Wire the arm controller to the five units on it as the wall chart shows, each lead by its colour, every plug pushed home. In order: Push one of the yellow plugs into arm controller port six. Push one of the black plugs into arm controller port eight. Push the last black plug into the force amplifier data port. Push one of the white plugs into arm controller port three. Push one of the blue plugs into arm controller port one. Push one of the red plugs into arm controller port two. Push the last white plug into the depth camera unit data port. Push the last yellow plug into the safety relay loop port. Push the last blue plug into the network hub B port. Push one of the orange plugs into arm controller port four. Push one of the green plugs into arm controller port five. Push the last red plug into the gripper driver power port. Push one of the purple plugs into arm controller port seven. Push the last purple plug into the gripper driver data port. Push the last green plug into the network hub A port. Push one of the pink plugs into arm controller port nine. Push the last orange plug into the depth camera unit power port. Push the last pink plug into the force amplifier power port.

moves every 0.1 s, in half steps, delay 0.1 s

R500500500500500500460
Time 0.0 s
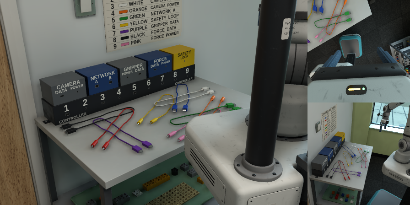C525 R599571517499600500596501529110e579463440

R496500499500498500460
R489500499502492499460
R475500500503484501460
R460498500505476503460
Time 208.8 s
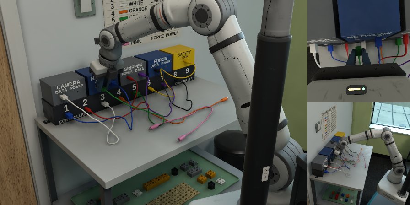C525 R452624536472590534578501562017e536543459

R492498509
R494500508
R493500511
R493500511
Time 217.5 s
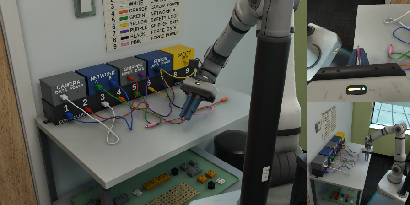C525 R524629491450570449429500570010e569532449

R538414561498532501500
R540424567498536501500
R540432571500538500500
R538442572500540500500
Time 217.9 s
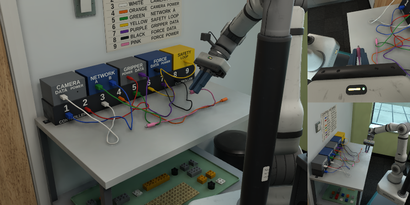C525 R533610506438569464450500587010e574530442

R535450571501540502500
R534456569501540502500
R533462569501540502500
R532466567500540500500
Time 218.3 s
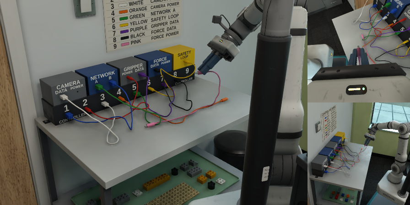C525 R540601519430569481473500596010e576530442

R532468567500540500500
R532470567500538500500
R531474570500538500500
R531478570500540500500
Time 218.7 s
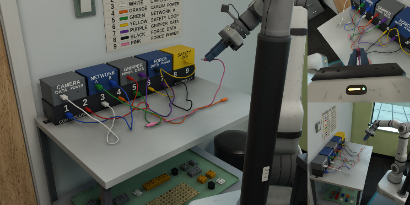C525 R547594535427569503505501600010e578531444

R531478572503540501500
R532478574503540501500
R533482576500540500500
R533486578500540500500
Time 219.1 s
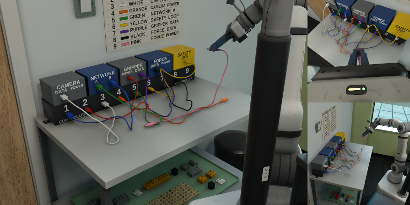C525 R553590549430568521530501596010e579531445

R536488581502540499500
R538492587502540499500
R540498592502540499500
R545506601502538499500
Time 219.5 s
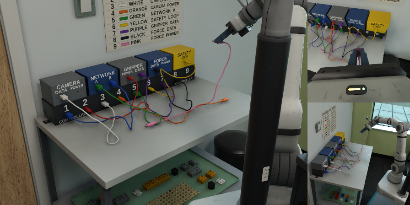C525 R562588569440568542558501581010e580533453

R546512605502536499500
R549520606500532500500
R545526601500524500500
R541526588502516499500
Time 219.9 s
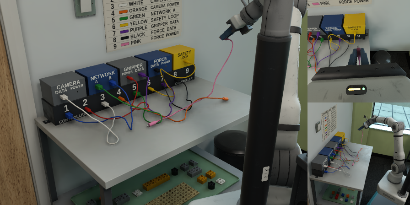C525 R572592590451568554575501567010e583538467

R533524571502510499500
R521516548
R514510531
hold
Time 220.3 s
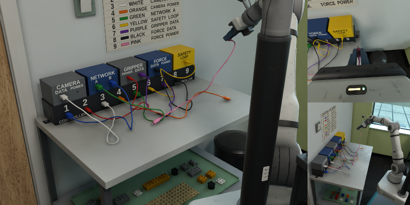C525 R577596601453568556577501563010e586544477

R503500503
hold
hold
hold
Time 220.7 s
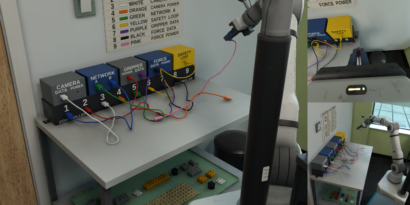C525 R577596602454568557578500563010e586544478

hold
hold
hold
hold
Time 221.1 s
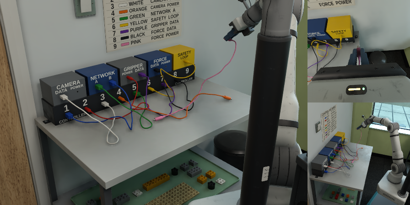C525 R577596602454568557578500563010e586544478

hold
hold
hold
hold
